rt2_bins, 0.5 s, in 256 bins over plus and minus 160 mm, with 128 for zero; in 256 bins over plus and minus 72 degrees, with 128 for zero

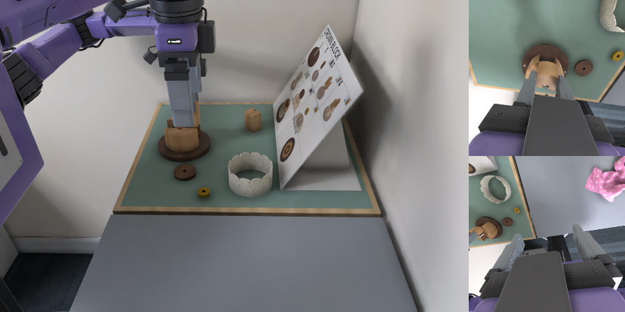R 489 16 343, 0 0 -100, 0 -100 0, 94. L 430 387 140, 1 0 -100, -3 -100 0, 39. Base. Camera 582 -494 614, -4 80 -59, 100 3 -3

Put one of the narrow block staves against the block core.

0 128 128 128 128 128 128 0 128 128 96 128 128 128 179 128 128 128
